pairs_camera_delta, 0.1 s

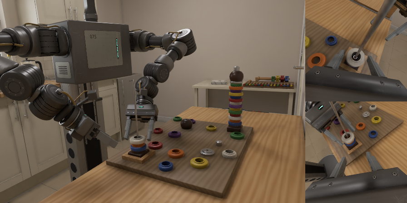R -136 118 689, 65 56 51, 52 16 -84, 60. L -51 121 775, -13 84 -53, -97 0 24, 70. Camera 379, -5 -97 -22

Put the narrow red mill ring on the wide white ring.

R: position x=+0 y=+0 z=+0 | L: position x=+3 y=-4 z=+6 grip=+1
